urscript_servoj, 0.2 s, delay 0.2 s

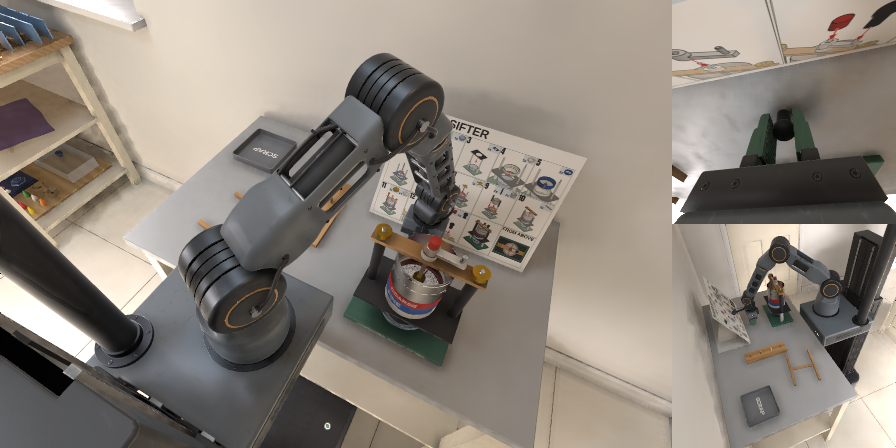R joints 26 49 102 -1 29 -26, 466 -203 28, 0 -1 -100, 0 -100 1, 23. Torso joints 509. Base. Camera -100 -217 741, 57 25 -78, 45 -89 5
servoj([0.4599, 0.8501, 1.7841, -0.0141, 0.5081, -0.4510])
rq_move(192)
set_torso([0.509])
set_base([0.000, 0.000, 0.0000])

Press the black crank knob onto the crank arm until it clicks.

servoj([0.4599, 0.7752, 1.8050, -0.0129, 0.5623, -0.4523])
rq_move(254)
